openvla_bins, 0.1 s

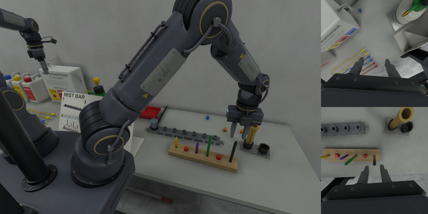R 306 111 632, 3 85 52, 96 11 -24, 32. L -645 -207 901, 3 85 52, 54 42 -73, 63. Base. Camera 613, -3 -85 -52

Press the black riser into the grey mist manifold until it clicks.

128 131 130 128 128 128 74 128 128 128 128 128 128 146 128 128 128
